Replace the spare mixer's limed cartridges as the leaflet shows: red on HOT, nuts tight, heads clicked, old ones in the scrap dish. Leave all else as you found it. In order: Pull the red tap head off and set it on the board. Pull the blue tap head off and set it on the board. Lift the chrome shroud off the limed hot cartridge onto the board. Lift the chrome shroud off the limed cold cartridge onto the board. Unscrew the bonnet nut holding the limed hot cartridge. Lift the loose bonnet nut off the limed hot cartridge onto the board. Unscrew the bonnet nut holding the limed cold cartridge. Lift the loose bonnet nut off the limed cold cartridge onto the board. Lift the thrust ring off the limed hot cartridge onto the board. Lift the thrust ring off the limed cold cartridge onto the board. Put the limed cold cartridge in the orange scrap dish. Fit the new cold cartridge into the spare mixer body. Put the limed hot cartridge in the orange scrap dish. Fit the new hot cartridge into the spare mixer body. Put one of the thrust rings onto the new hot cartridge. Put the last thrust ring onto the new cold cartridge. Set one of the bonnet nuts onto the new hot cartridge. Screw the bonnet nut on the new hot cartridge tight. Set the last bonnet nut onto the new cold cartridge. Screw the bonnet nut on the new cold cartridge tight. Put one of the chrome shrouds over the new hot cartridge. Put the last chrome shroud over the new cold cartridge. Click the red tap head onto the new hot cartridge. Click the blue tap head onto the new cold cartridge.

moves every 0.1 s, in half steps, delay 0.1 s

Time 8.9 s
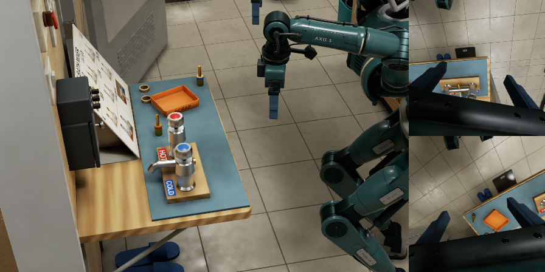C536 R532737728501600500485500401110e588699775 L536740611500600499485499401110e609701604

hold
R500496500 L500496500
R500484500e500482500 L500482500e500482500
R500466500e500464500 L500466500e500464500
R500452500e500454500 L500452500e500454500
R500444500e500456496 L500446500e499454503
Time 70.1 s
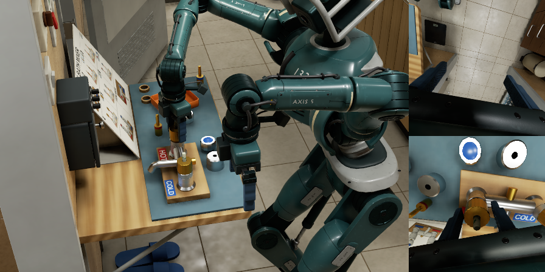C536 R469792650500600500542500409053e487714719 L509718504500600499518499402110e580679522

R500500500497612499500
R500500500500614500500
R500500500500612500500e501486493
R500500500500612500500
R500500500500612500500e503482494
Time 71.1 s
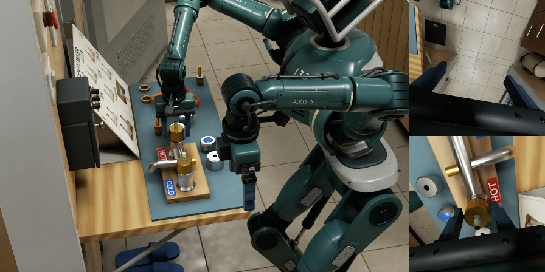C536 R469792650500600500400500491053e488708716 L509718504500600499518499402110e580679522

R500500500502500499460
R500500500500500500460
R500500500500500500460
R500500500500500500460
R500500500500500500490
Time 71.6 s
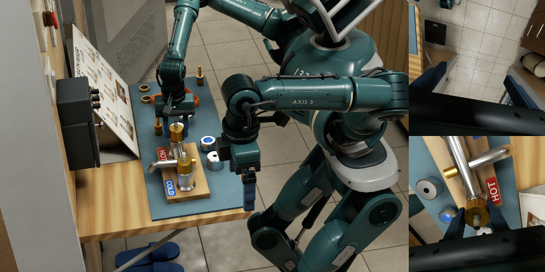C536 R469792650500600500400500493042e488708716 L509718504500600499518499402110e580679522

R500500500500500500490
R500500500500500500490
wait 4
R500500500500458500500e500500500
R500500500500414500500
R500500500500396500500
R500500500500396500500e498510505
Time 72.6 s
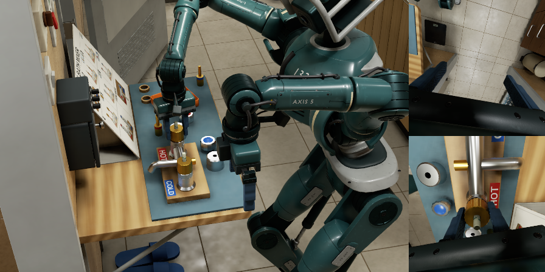C536 R469792650500600500410500456042e488709716 L509718504500600499518499402110e580679522

R500500500501396502500
R500500500501396502500
R500500500500394500500
R500500500500396500500e499508503
R500500500501396502500
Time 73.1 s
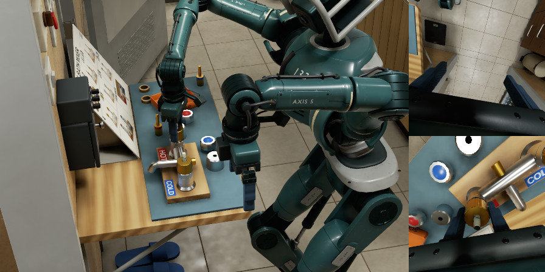C536 R469792650501600500484500401042e487712718 L509718504500600499518499402110e580679522

R500500500501396502500
R500500500500398500500e498506501
R500500500500398500500
R500500500501396502500
R500500500501394502500
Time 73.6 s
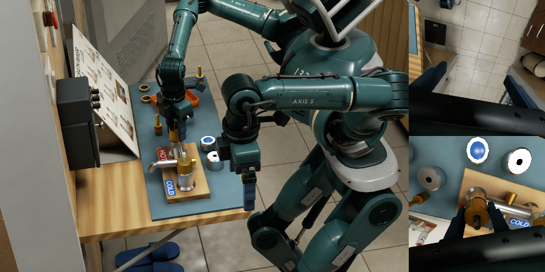C536 R469792650501600500570500429042e487714719 L509718504500600499518499402110e580679522

R500500500501394502500e499506503
R500500500501398502500
R500500500501422502500
R500498500500448500500
R500494500500474500500
